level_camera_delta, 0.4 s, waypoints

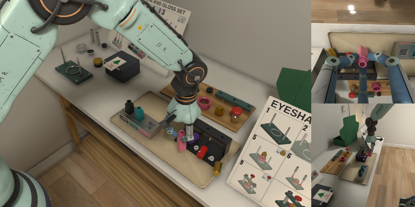R 83 647 559, 1 100 0, -32 0 95, 24, tips 0 -19 146, 18 10 146, -17 10 146. Base. Camera 766, 0 68 73, 100 0 0

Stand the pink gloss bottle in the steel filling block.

R425484582500458500485t500507497i489494495m511494495 B500500500
